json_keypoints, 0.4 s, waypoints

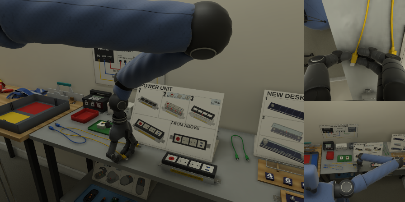R 463 -410 1, 1 0 -100, 97 -22 0, 12, tips 0 -18 158, 15 17 159, -15 17 159. Base. Camera -197 -862 593, 84 39 -38, 42 -91 0
{"arm": {"points": [461.9, -410.3, 121.4, 446.8, -406.5, 1.3, 478.2, -413.7, 1.5], "thumb": [0.0, -17.9, 157.7], "index": [15.2, 16.7, 159.4], "middle": [-15.2, 16.7, 159.4]}, "base": [0.0, 0.0, 0.000]}

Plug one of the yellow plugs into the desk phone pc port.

{"arm": {"points": [461.7, -410.5, 119.5, 447.7, -406.8, -0.5, 475.8, -413.3, -0.5], "thumb": [0.0, -14.1, 158.9], "index": [15.2, 12.8, 160.6], "middle": [-15.2, 12.7, 160.5]}, "base": [0.0, 0.0, -0.001]}
